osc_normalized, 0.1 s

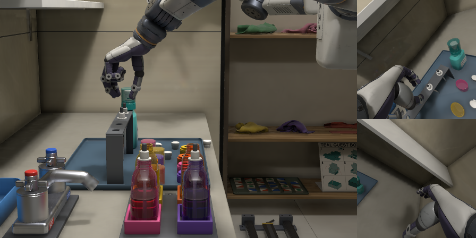R 569 -259 393, 0 0 -100, 100 0 0, 96, tips 15 -12 123, 21 106 124, 4 106 125, -13 107 122, -28 104 102. L 589 219 185, 5 0 -100, -97 22 -5, 28, tips 15 -26 124, 24 -68 125, 7 -68 125, -10 -40 66, -21 -39 59. Base. Camera 244 1483 377, 16 -97 -19, -99 -17 0

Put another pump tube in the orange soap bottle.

[0.000, 0.000, 0.000, 0.000, 0.000, 0.000, -1.00, 0.000, 0.000, 0.000, 0.000, 0.000, 0.000, 0.000, 0.000, 0.000, 0.000, 0.000, 0.000, 0.000, 0.000, 0.000, 0.009, -0.016, -0.039, 0.000, 0.000, 0.000, 0.43, 0.000, 0.000, 0.000, 0.000, 0.000, 0.000, 0.000, 0.000, 0.000, 0.000, 0.000, 0.000, 0.000, 0.000, 0.000, 0.000, 0.000, 0.000]
